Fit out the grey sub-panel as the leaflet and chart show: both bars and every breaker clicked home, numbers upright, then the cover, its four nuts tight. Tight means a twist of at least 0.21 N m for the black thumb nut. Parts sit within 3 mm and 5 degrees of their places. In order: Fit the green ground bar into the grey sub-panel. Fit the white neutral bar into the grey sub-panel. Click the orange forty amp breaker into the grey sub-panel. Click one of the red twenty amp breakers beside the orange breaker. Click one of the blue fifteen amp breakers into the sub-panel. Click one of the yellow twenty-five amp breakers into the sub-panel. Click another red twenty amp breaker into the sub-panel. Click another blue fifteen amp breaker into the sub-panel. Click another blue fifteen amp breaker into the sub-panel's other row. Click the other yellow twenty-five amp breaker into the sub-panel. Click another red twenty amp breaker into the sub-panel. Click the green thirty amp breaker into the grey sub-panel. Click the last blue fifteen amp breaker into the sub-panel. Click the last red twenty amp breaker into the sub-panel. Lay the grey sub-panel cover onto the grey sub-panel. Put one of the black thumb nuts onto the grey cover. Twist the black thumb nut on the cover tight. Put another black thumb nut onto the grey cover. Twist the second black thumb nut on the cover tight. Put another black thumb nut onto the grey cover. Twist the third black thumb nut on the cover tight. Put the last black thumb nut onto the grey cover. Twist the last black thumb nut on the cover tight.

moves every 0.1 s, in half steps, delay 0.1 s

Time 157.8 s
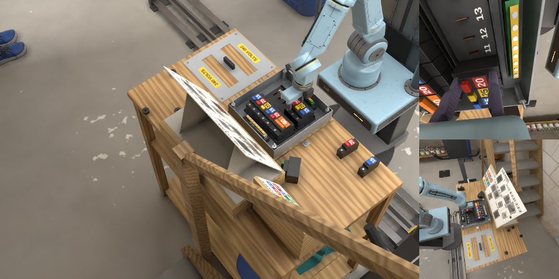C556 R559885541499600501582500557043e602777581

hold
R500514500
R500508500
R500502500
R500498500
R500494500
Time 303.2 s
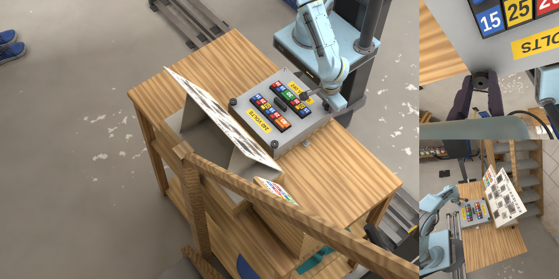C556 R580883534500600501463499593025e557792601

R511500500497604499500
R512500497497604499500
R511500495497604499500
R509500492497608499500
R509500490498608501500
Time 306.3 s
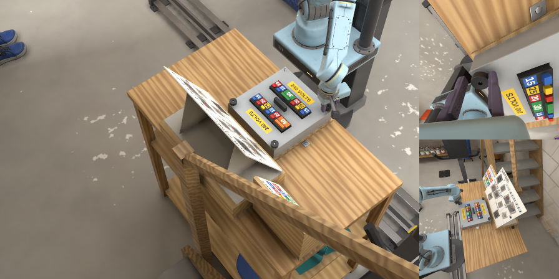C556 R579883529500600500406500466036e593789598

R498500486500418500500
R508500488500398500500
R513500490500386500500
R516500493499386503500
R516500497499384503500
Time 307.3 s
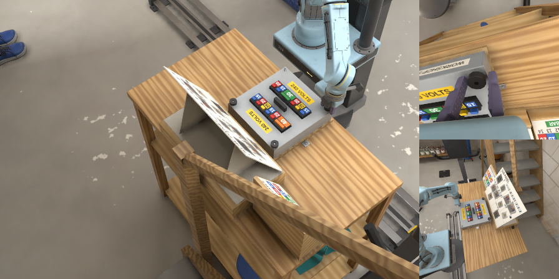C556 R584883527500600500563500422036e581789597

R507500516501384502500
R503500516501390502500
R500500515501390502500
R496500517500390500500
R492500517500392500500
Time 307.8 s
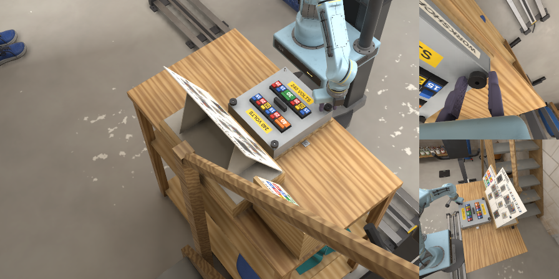C556 R586883531500600500598500519036e574788599

R490500513501394502500
R489502509501396502500
R486502508500394500500
R484500507500394500500
R484500503500396500500
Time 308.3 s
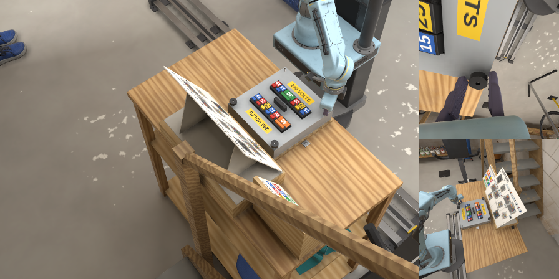C556 R583883534500600500534500594036e566789602

R484500498501396502500
R484500494501396502500
R486500493502396499500e455520491
R489502490502400499500
R496502486500410500500
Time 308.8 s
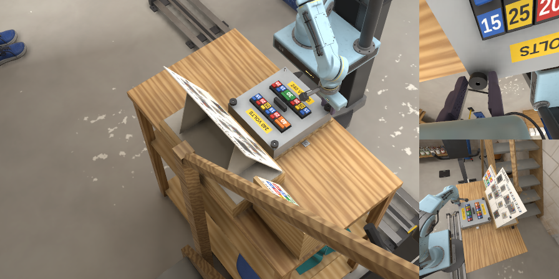C556 R579883534500600500439500579036e555792601

R503500488500434500464
R500500496500470500500
hold
hold
R500500500
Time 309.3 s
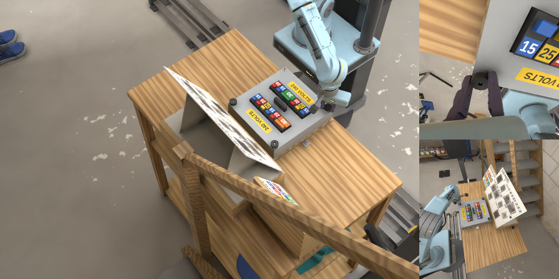C556 R579883532500600500409500542025e551795599

hold
hold
hold
R502500504500536500500
R505500507500572500500
R508500508500592500500
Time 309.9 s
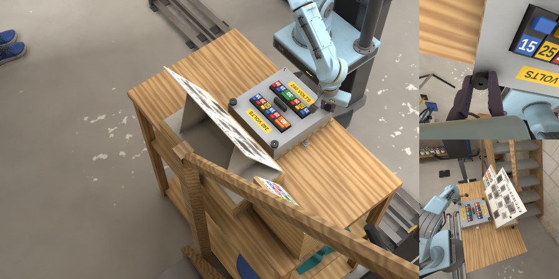C556 R579883532500600500414500551025e552794600

R509500507500600500500
R511500504499604498500
R512500501499604498500
R513500499499604498500
R512500497497604499500
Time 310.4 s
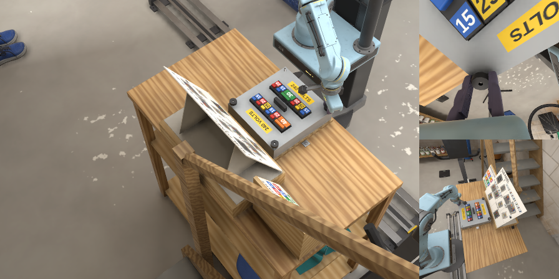C556 R581883534500600500492500600025e561790601

R513500494497606499500
R511500491497608499500
R509500490497610499500
R507500486497608499500
R504500485497610499500
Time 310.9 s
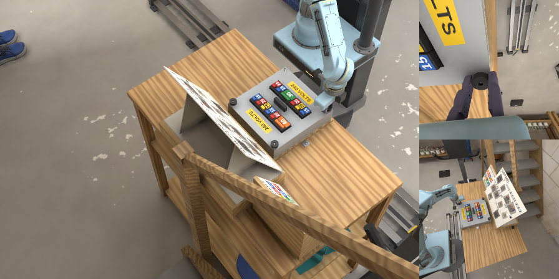C556 R584883533500600501581500559025e570788600

R502498484497610499500
R500498485497610499500
R495498485497610499500
R494498485497608499500
R492498486497612499500
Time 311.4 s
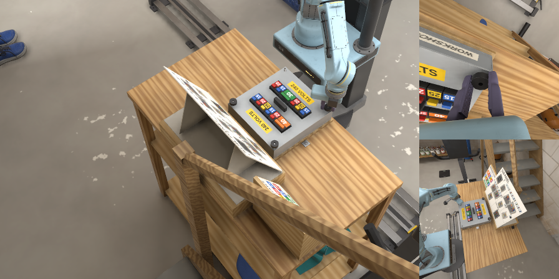C556 R585884530500600501591501459025e578789598

R489498490497614499500
R488498492497616499500
R487498495497616499500
R486498497497614499500
R485498500497616499500
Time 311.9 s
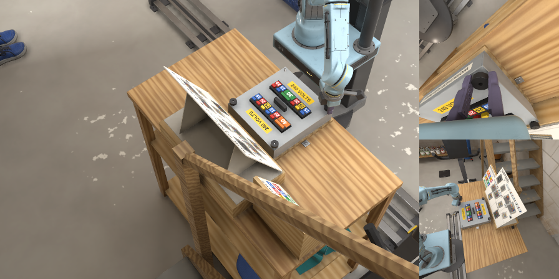C556 R582884528500600501506501400025e585789597

R486498504498616501500
R489498505498612501500
R490498507498602501500
R494498507498584501500
R495498504498548501500
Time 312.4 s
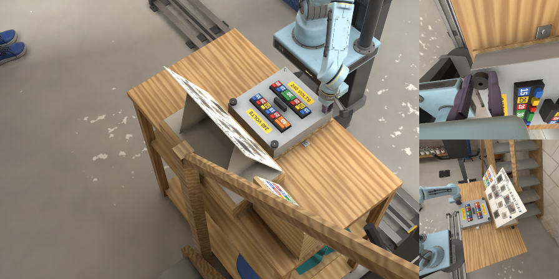C556 R579884529500600501416500446025e592789597

R498498501498516501500
hold
hold
R500498500498500501511
hold
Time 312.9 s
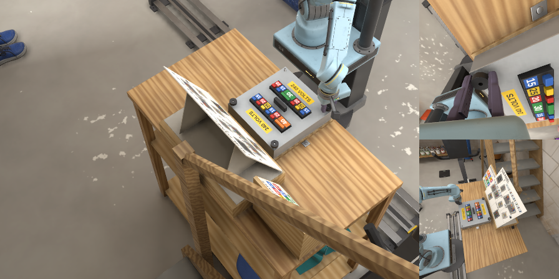C556 R579884529500600500406500466025e593789597

R500500500
hold
R498502496500478500500
R498500490500438500500
R500500485500408500500
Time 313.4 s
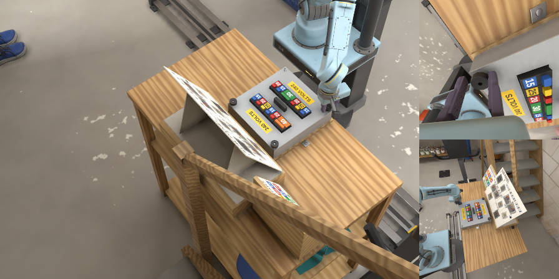C556 R579884529500600500409500459036e593789597

R507500486501392502500
R513500490501388502500
R517500495501386502500
R517500499501386502500
R518500501500384500500
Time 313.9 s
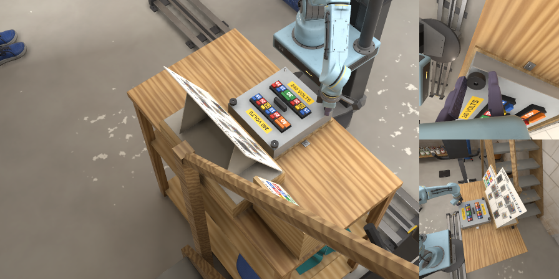C556 R581884526500600500484500401036e586790596

R516500506500384500500
R515500509501384502500
R514500511501386502500
R510500513501386502500
R505500517501386502500
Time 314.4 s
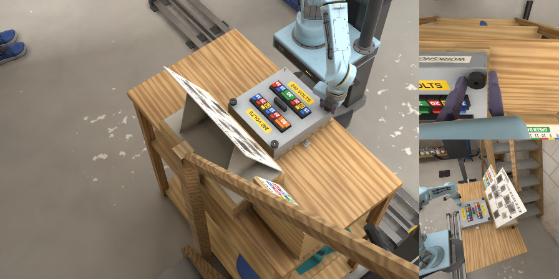C556 R585884528500600500582500442036e580789597

R503500516500390500500
R498500516500390500500
R495500518501390502500
R494500516501392502500
R490500513500394500500
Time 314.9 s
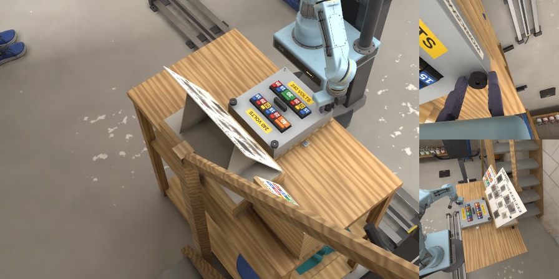C556 R586883532500600500590500544036e572788600

R487500510500396500500
R485500506500396500500
R485502505501396502500
R486502497501398502500e459514496
R489500490500406500464
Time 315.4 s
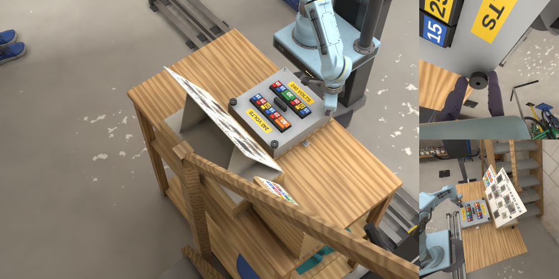C556 R582884535500600500511500599036e563789602

R492500491500440500500
hold
R500500496500498500500
R500500496500504500500
R501500497500522500500
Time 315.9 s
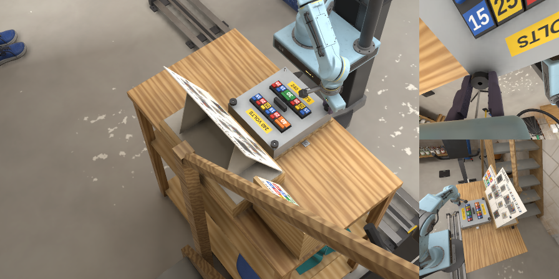C556 R581883534500600500465500594026e558791601

R504500498500546500500
R507500497499574498500
R509500496499596498500
R510500493498606501500
R509500492498612501500
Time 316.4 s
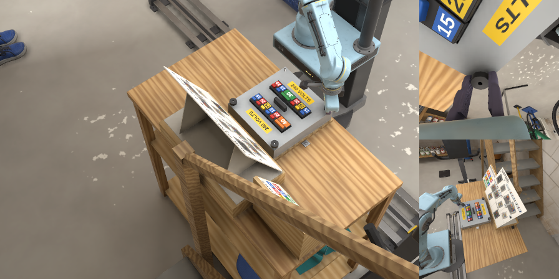C556 R582884534500600500515500599025e562790601

R509500490498612501500
R508500488498612501500
R505500487498614501500
R503500486497614499500
R500500485499612498500
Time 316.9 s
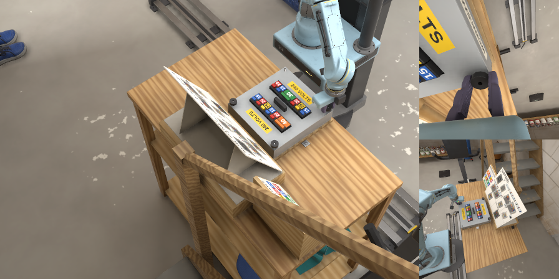C556 R585884532500600500593500537025e572789600

R498500486499612498500
R496500486500612500500
R494500487500616500500
R491500489499616498500
R490500491497616499500
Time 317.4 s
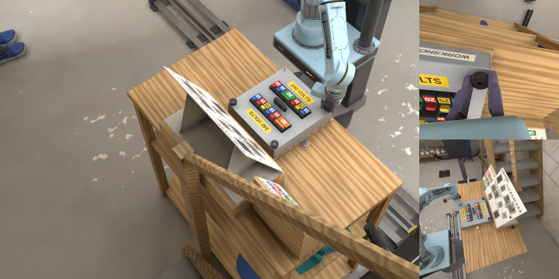C556 R584884529500600500577500437025e579789598

R491500493498608501500
R491500495499582498500
R494500496499556498500
R497500497498530501500
hold
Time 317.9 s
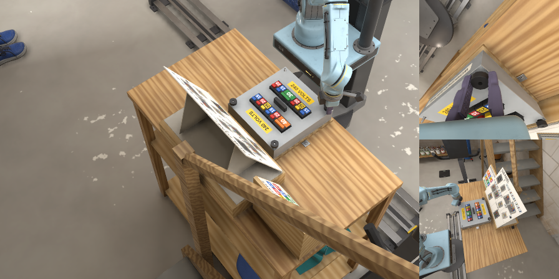C556 R582884527500600501505501400025e584789597

R501500497
hold
R501500497499512498500
R497500497499534498500
R497500497498544501500
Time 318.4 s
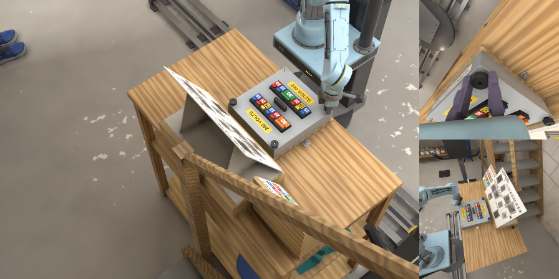C556 R582884527500600500499500400025e585789597

R499500498498530501500
hold
hold
R501500497500502500510
R501500497500502500509
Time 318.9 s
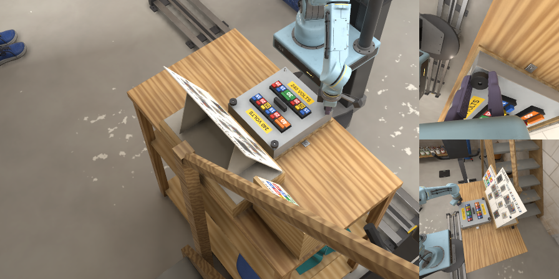C556 R581884527500600500479500402026e586789597

R500500500
hold
hold
R499498498
R498494496
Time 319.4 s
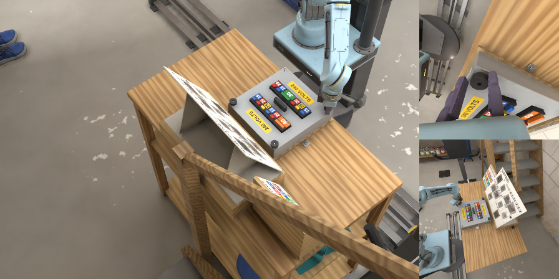C556 R581884527500600500478500402036e586789597

R495482498498504501500
R487470501498506501511
R466460513495516504500
R442458523492528508526
R418462538488542512500
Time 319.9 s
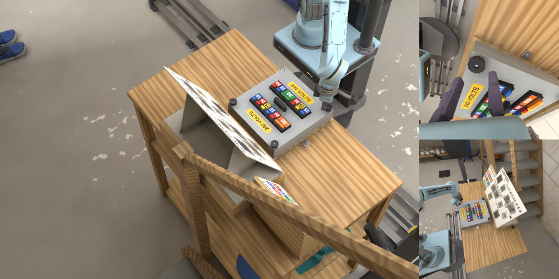C556 R575877528497600498469497405049e586787600

R396470547482552514516
R387476551480556513500
R385478552477556512500
R385478552477556512500
R386478554474556511500
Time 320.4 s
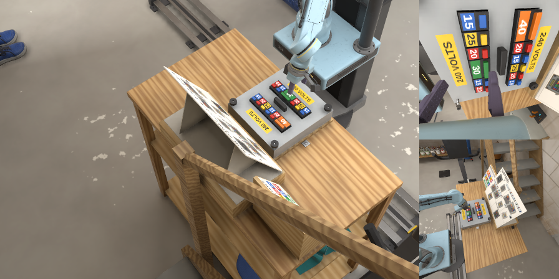C556 R546869542480597485429475434072e583780615

R386482554471554508500
R386486554468554507500
R389500551467552505500
R389516551467550504500
R396528547469544503500
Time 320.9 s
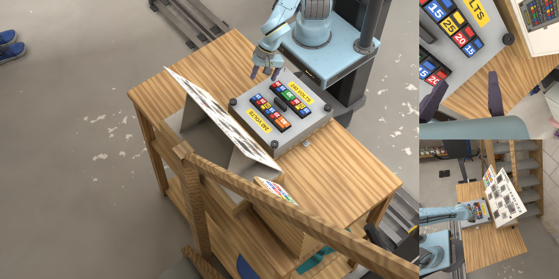C556 R515866556463589472410458487072e579777624

R405536543468540501500
R418534538472534501500
R435528531478526501500
R451522523480520500500
R454522520482518499500
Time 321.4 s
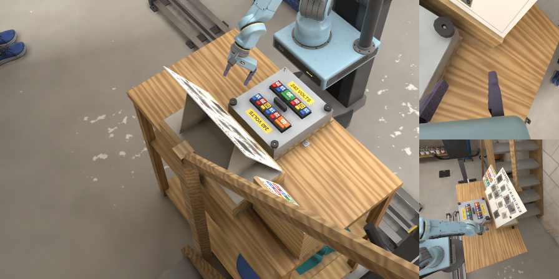C556 R493874567452580465413460528072e568779622

R454522520483518501500
R454520520483516501500
R457518521482516499500
R457518521481516497500
R459518520482516499500
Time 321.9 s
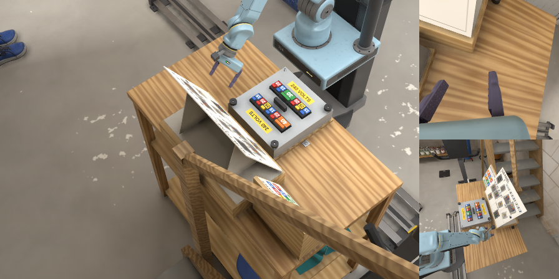C556 R480880573446574460419467549072e553781627

R455520522482516499500
R442524523477518497500
R427530528472522497500
R417530519471524498500
R413526495472520497500e409554537
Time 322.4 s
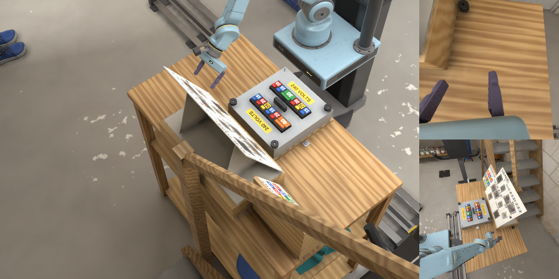C556 R464887579439566456430481569072e536788635

R411518467480514498500e417558519
R412510438
R420502417497500499500
R429498413
R443498429
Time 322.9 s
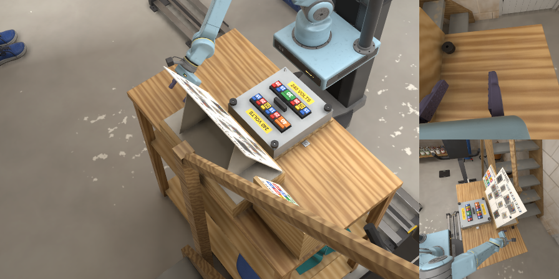C556 R440890565437562454436492577072e517802633

R462498447
R477496468
R491496484
hold
hold
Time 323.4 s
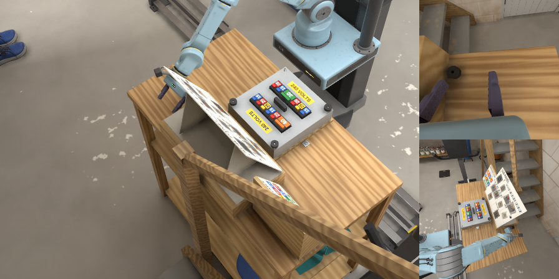C556 R433890555437562454436492576072e515808621

R496500495497500503500
R488502492496500506500
R478504485493500509500
R473504479490500513500
R470508476490500513500
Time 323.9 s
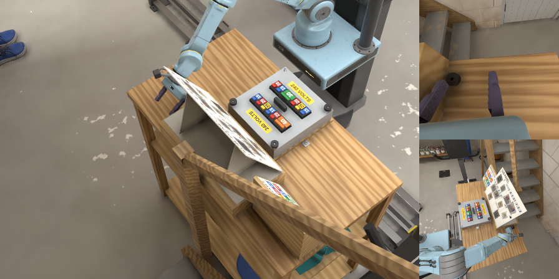C556 R429891553433556451437491577072e512811622

R470510476490500513500
R474512481490500513500
R482514488493500509500
R491514493
R498514496e496510495
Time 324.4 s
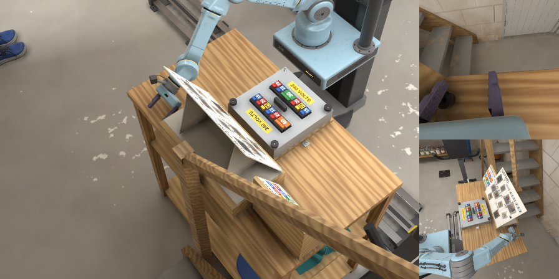C556 R422894548428545448438491578072e504821623

R504510500e499504498
R509506505e499500503
R510504509e501494508
R516504511e502490510
R522504516e504486514
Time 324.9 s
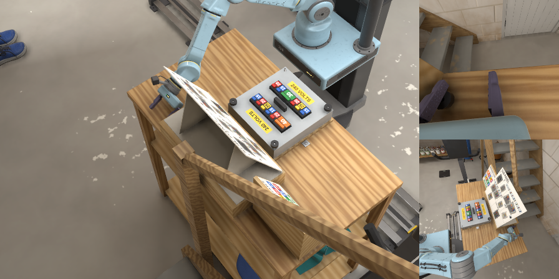C556 R424895549428545447438491578071e504822624

R527504523e506482519
R533504525e507480521
R538504527e510478522
R539506529e510478522
R540506531e511478519
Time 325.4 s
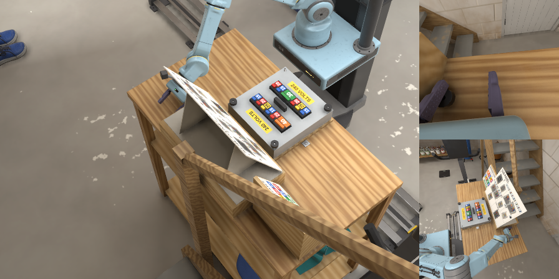C556 R433895555428545447438492578072e505817629

R540506531e508480523
R539508529e504486529
R540508531e502490534
R540508533
R542510532
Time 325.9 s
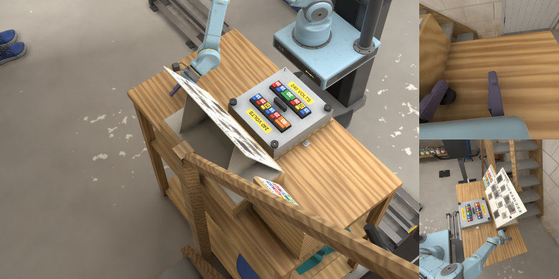C556 R443895563428544447438493578072e507812637

R541510530
R540510531
R542510532e507488521
R540512533e502494530
R540512531e504494524
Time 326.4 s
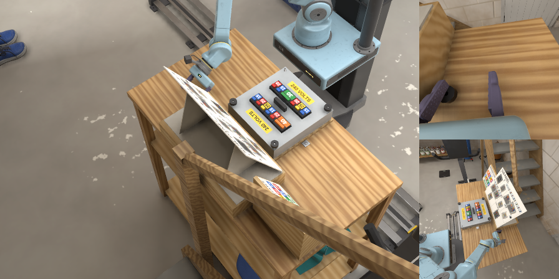C556 R454894571427544447438494579071e509808644

R540512531
R538512527
R530508524
R522504516e509490511
R517490514e511488519
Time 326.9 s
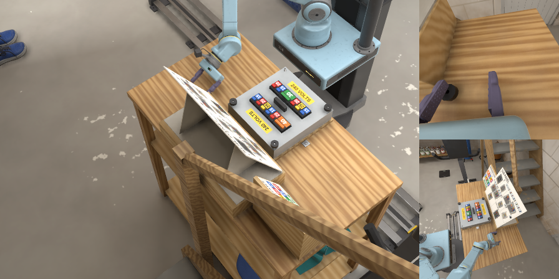C556 R463894577428544447438494578071e511806651

R518474516e523476518
R527462521e539460514
R537462525
R535470526
R528482520
